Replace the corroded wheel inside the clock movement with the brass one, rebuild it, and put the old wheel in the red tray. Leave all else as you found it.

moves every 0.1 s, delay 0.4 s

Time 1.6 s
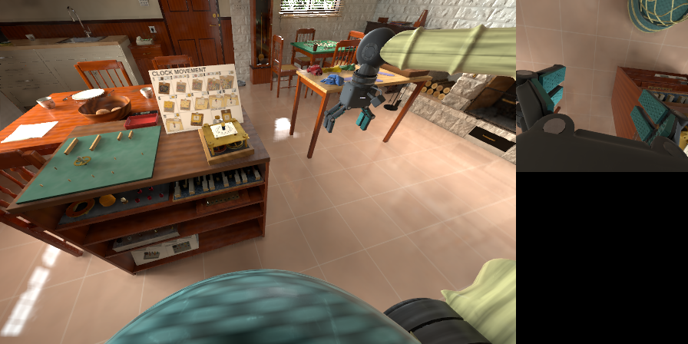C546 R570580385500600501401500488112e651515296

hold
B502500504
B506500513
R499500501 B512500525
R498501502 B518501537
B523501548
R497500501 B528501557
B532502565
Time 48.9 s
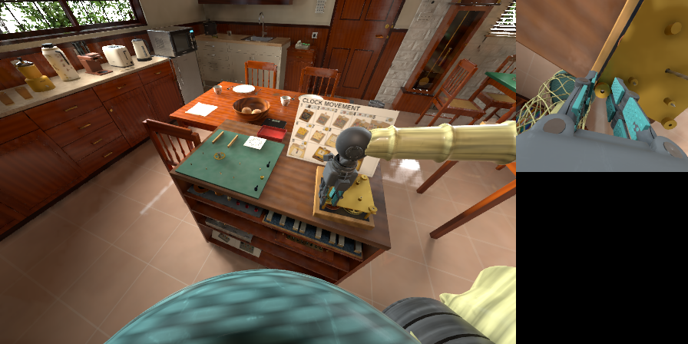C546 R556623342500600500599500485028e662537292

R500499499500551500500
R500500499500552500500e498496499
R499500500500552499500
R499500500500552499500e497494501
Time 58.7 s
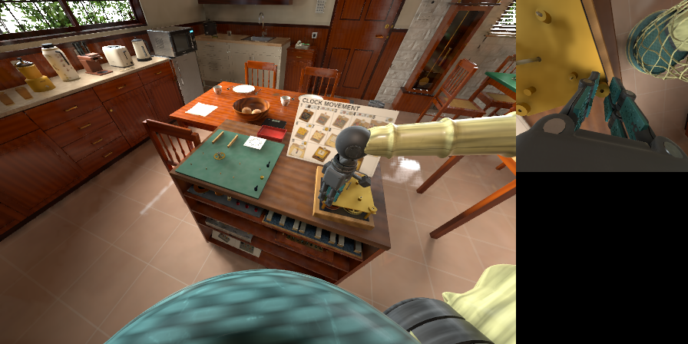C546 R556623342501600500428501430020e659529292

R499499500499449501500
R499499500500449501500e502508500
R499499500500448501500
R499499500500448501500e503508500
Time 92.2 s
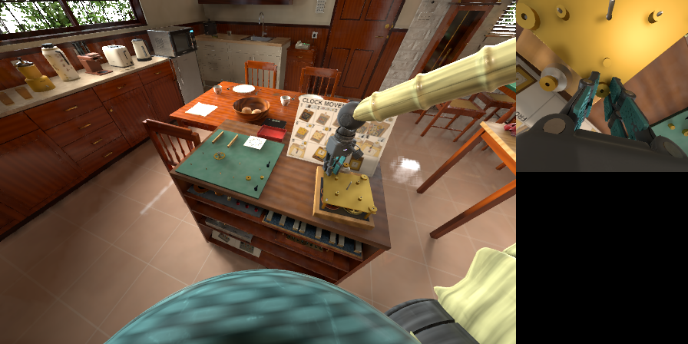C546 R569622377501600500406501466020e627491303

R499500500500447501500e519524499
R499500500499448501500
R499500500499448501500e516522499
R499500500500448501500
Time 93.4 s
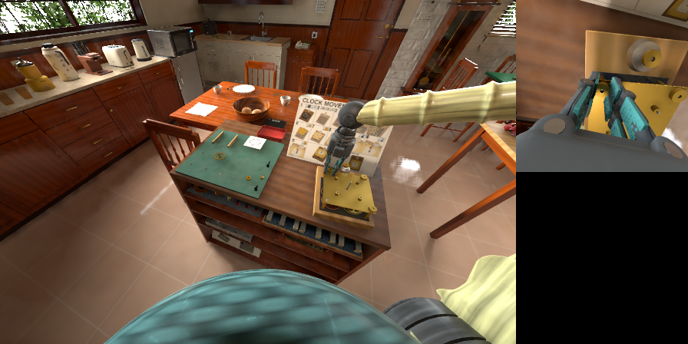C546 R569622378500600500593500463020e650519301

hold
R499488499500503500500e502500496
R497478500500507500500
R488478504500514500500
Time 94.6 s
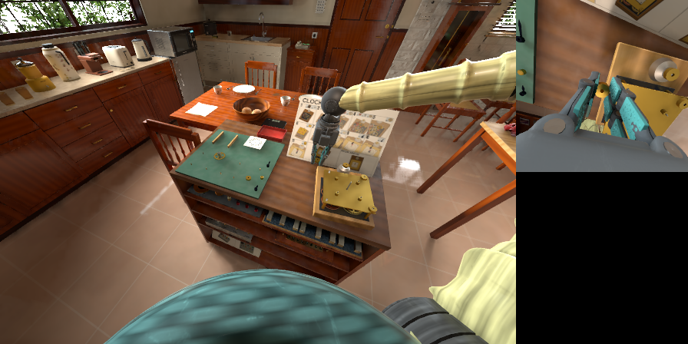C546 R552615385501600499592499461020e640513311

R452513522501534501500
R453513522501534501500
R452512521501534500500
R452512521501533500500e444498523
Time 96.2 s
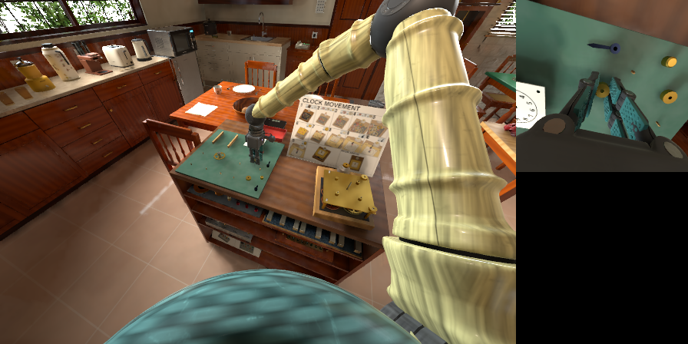C546 R491641412500600499457500410020e561507351

hold
R500500500
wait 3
R500500500500500500516
hold
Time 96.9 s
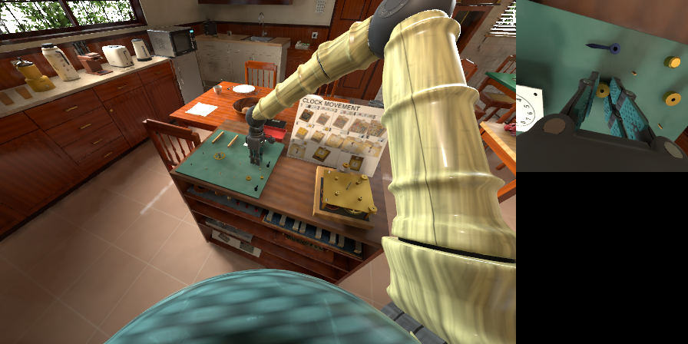C546 R491642412500600500457500410020e561507351

hold
hold
hold
hold
R499496500
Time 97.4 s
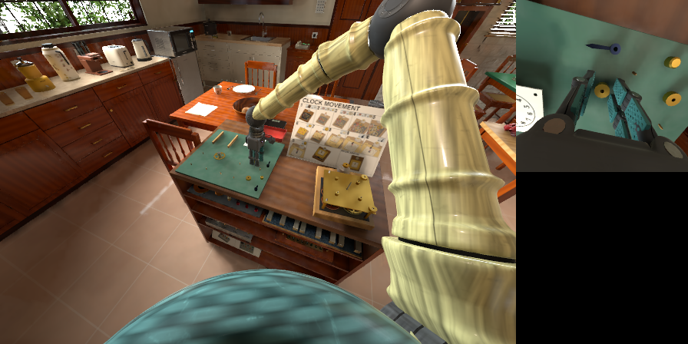C546 R491642412500600500457500410036e561507351

R499487499500502500500
R503478498500507500500
R511473495500516499500
R521473491500525499500
R534479486500530500500e514471477
R543485482500533500500e519472475
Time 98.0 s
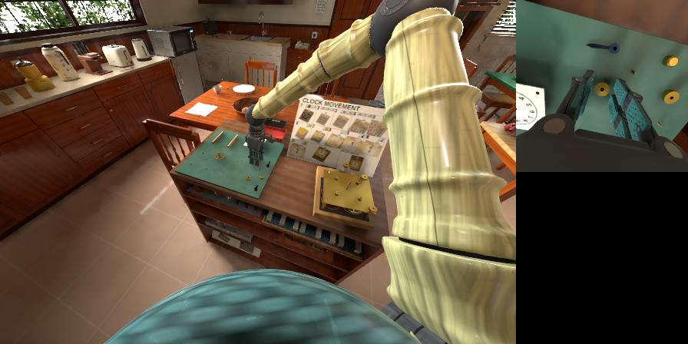C546 R491640412500600500456500410036e561506350

R547488481500534500500
R546487481499535499500
R546486481499535499500
R547487481500535499500
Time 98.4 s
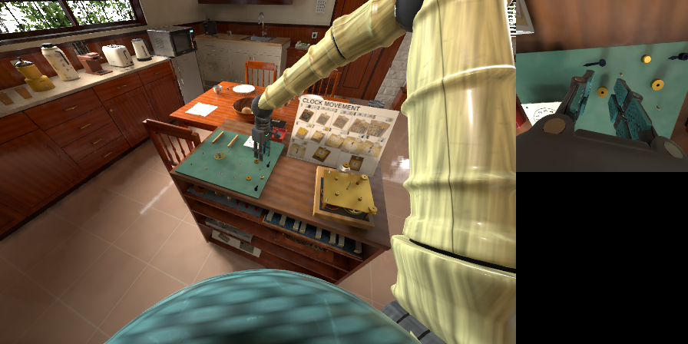C546 R500629409500600500429500430036e565495342

R548488481500535499500e509477472
R547487480499535499500
R547487481499535499500
R546487481499535499500
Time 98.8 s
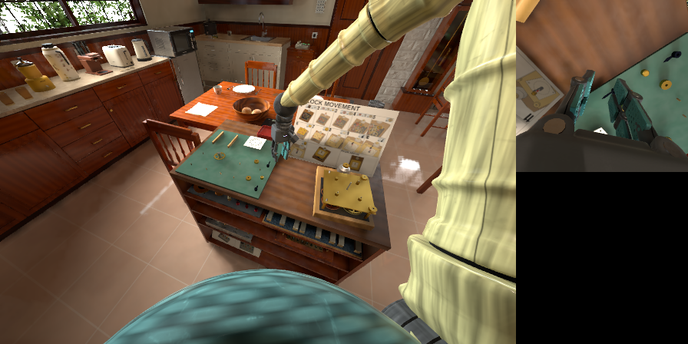C546 R521624400500600500403500475036e571482330

R546488480499535499500
R548490481500535499500
R548491481500535499500e502487477
R547492480499535499500
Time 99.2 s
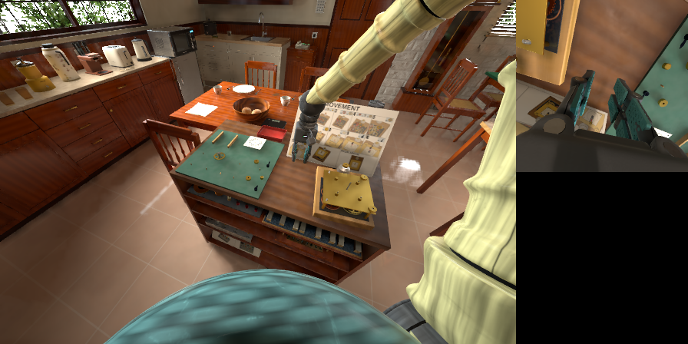C546 R542618392500600500404500528036e574473317

R548492480499534499500
R548492481499534499500
R547492481499535499500
R544492482500533499500
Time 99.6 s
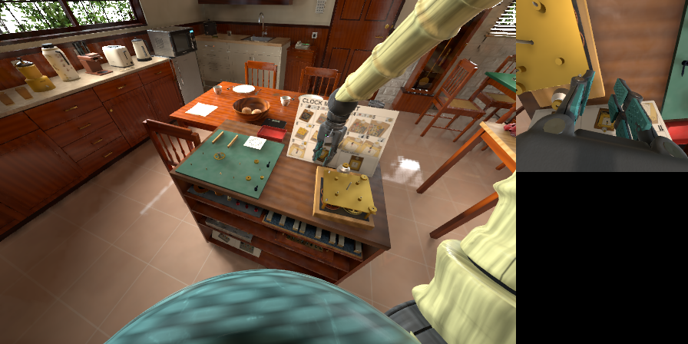C546 R563614384499600501432499574036e576465306

R539494484500528499500e497495491
R532497487499524499500e498498496
R524504491499519499500e497501503
R516511494499515499500e496504510
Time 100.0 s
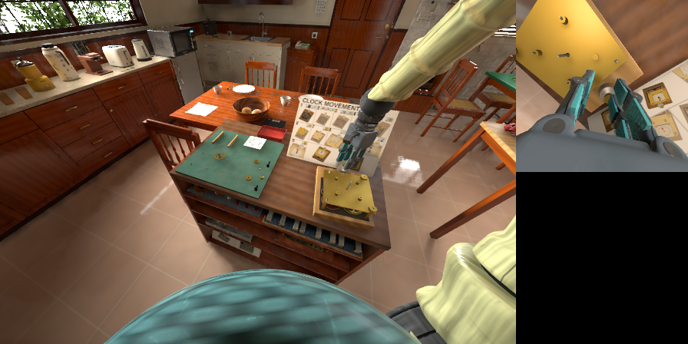C546 R584610375499600500479500598036e576461298

R509518496500512499500e497506515
R504518498500508499500e497507515
R500510499500504499500e498504509
hold
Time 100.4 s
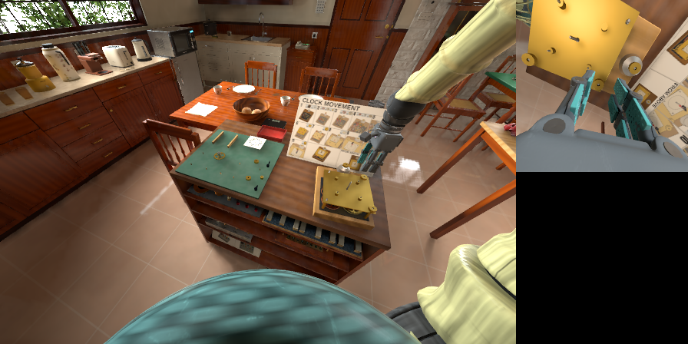C546 R598609370499600500516500599036e576460296

hold
hold
R500502501500521500493
R500505501500543500500
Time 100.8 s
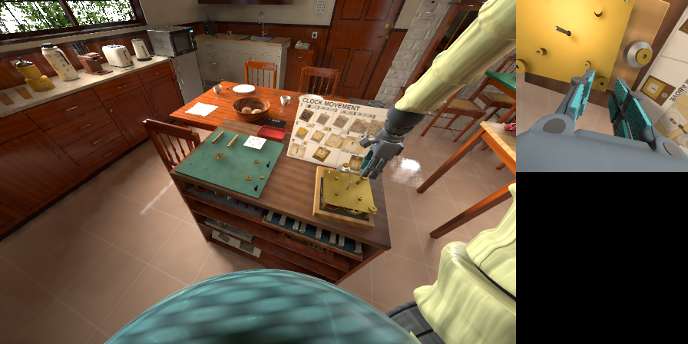C546 R601616368500600500529500596036e575462301

R499506500500551499500
R499506500500549499500e465507520
R500508499500536500500
R501512499500522500500
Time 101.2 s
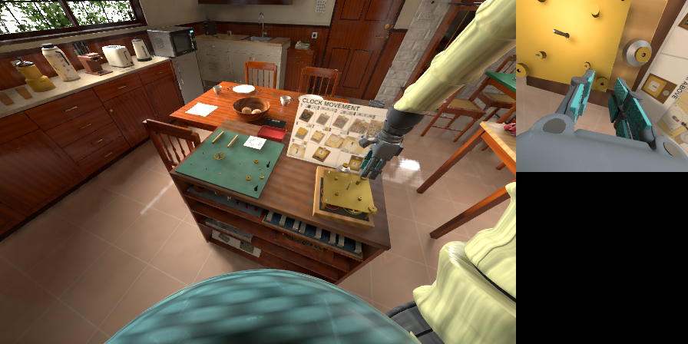C546 R601616368500600500541500591034e572463302

R501512500500510500500
R499509500
R499504499500500500500
R500501499500500500483
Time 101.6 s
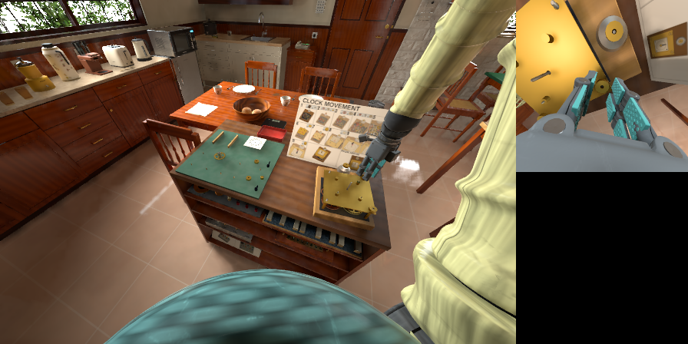C546 R601619368500600500589500545029e558466311

hold
hold
hold
hold
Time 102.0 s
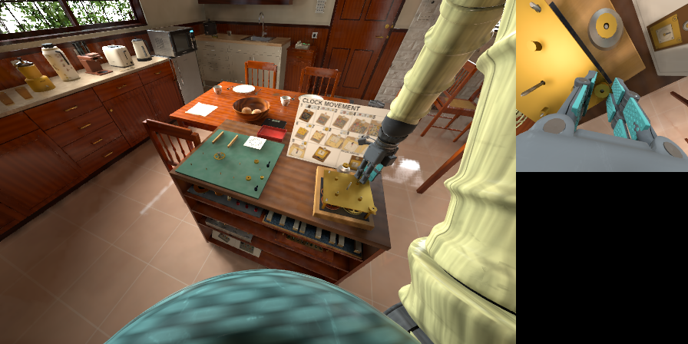C546 R601623368500600500593500536029e558468314

hold
R500500500500475500500
R499500500500450500500
R500500500500441501500e546495480
R500500500500441501500
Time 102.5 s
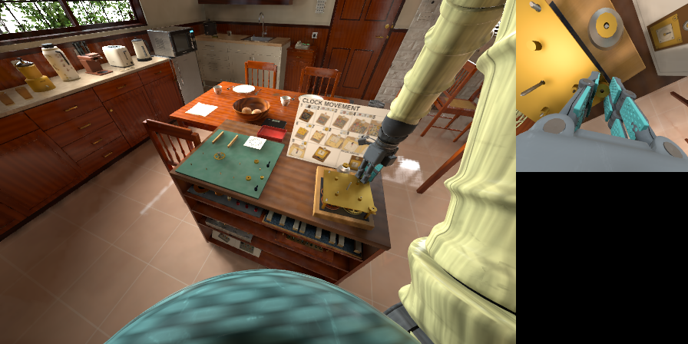C546 R601623368500600500593500536020e558468314

R499500500500440502500
R499500500500440502500
R499500500500441502500e552505480
R499500500500441502500
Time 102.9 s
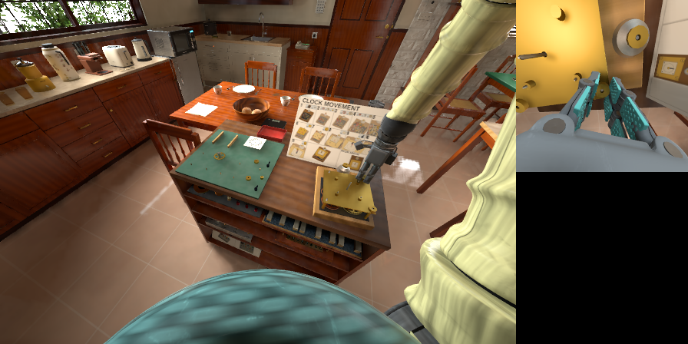C546 R601623368501600499557500582020e569466310

R499500500500441502500
R499500500500442502500e553515480
R499500500500441501500
R499500500500441502500e554522480
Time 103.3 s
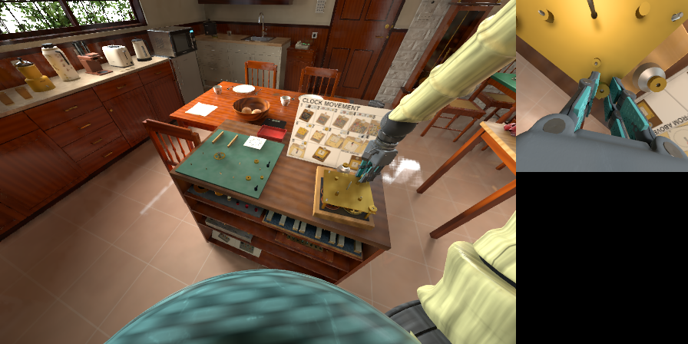C546 R601623368501600500471500596020e588467302

R499500500500441502500e556527479
R499500500500441502500
R499500500500441502500e551533481
R498500500500441502500
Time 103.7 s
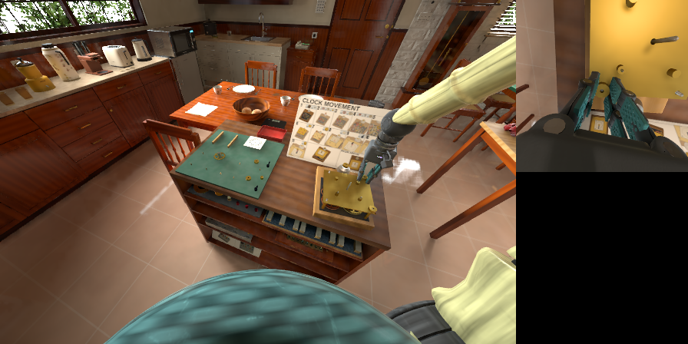C546 R601623368501600500407501537020e608472294

R499500500500441502500e545536484
R499500500500443502500e541537486
R499500500500444502500e536536487
R498500500500444502500e532535489
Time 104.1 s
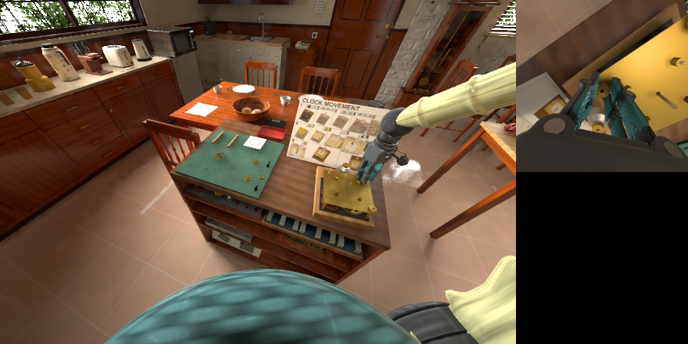C546 R601623368501600500413501451020e629483286

R498500500500445502500e528534491
R498500500500446501510e524532492
R498500500500460501508
R499500500500482501500
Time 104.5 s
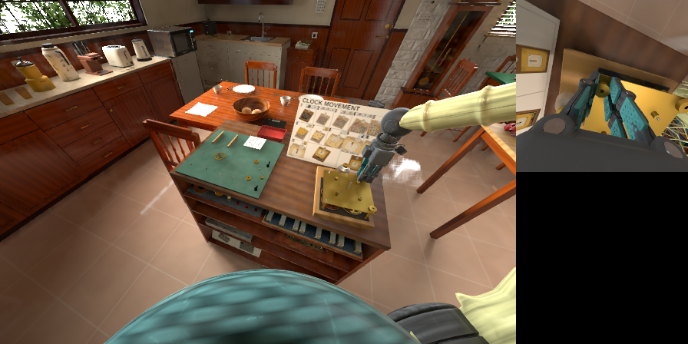C546 R601623368501600500482500402020e646497280

hold
hold
R499500499499515500500
R499500500499537500500e488482505
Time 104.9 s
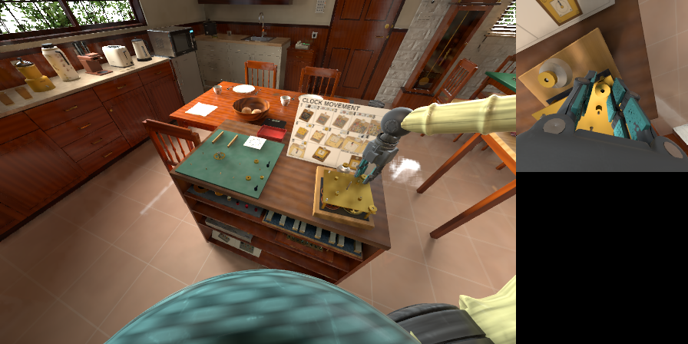C546 R601623368501600500554500416029e655509277

R499499500500550500500
R499499499500555499500e477471507
R499499499500556499500
R499500500500557500500e471469509
